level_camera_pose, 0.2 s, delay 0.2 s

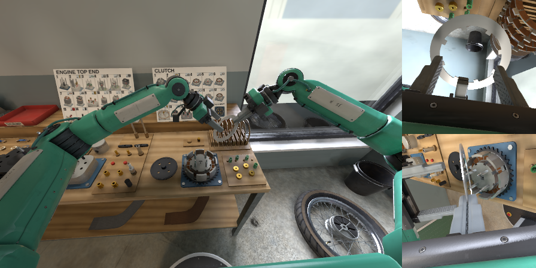R 141 306 439, -70 71 -3, 71 70 4, 1. L 69 317 437, 71 71 4, -5 -1 100, 72. Base. Camera 546, 0 65 76, 100 0 0
R535577360430571497571570504001 L517579359571571504495499600072 B500500500

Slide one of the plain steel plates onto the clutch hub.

R535577360430571497571570504000 L524585360571570504495500600083
